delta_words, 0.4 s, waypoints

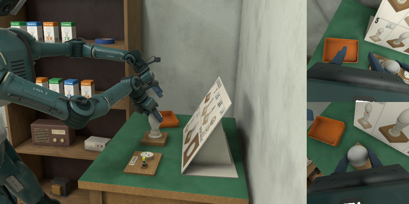R 9 437 1261, 47 79 40, 64 1 -77, 56. L 32 373 1425, 59 80 -1, -2 0 -100, 64. Base. Camera 544, 0 28 96, 100 0 0

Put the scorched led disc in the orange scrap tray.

R right 1 up 41 near 6 tipaway 0 close 10 L left 2 down 1 near 9 tipaway 0 B500500500
